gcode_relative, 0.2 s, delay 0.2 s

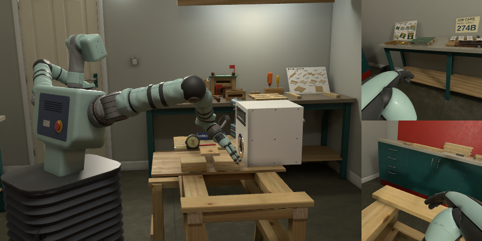R 425 -535 905, 37 -42 -83, -71 -70 3, 81, tips 13 -18 99, 17 98 100, 4 98 101. L 332 579 981, -1 62 -79, 100 1 0, 81, tips 13 31 89, 17 -110 90, 3 -111 91. Base. Camera -739 -1316 1337, 72 66 -20, 67 -74 -3

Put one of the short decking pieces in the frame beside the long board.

T1 G91 G1 X32.1 Y34.2 Z-2.6 A-0.8 B-1.6 C-0.1 S80.6
